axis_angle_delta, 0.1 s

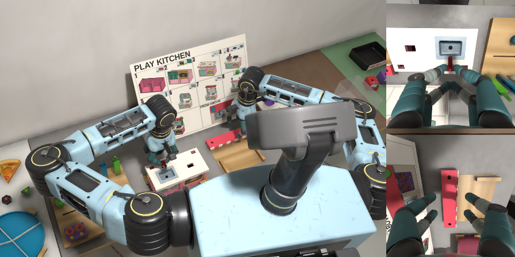R 521 -119 75, 0 0 -100, -96 -27 0, 51, tips 19 -34 131, 19 34 131, -19 34 131, -19 -34 131. L 410 169 112, 0 0 -100, -28 96 0, 7, tips 19 11 130, 19 -12 131, -19 -5 130, -19 5 130. Base. Camera -221 255 1109, 58 -16 -80, -18 -98 7

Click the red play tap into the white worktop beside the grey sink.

right position: 0.0 0.0 0.0; gripper: 5.2; thumb: 0.0 0.0 0.0; index: 0.0 0.0 0.0; middle: 0.0 0.0 0.0; ring: 0.0 -0.1 0.0
left position: -0.1 0.1 -0.6; rotation: -0.68 -0.73 0.00 1.8; gripper: 0.0; thumb: 0.0 -1.5 -0.8; index: 0.0 2.5 -1.4; middle: 0.0 2.2 -1.4; ring: 0.0 -2.2 -1.3
base: 0.0 0.0 0.0
